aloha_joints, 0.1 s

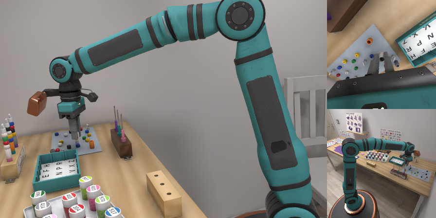R joints 53 11 97 0 72 -9, 483 -552 67, 0 -1 -100, 69 72 0, 15. Base. Camera 796 363 379, -58 -77 -25, -79 62 -6
[0.917, 0.183, 1.693, -0.003, 1.255, -0.155, 0.13, 0.000, 0.000, 0.000]

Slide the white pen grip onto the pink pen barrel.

[0.922, 0.105, 1.718, -0.001, 1.310, -0.294, 0.10, 0.000, 0.000, 0.000]
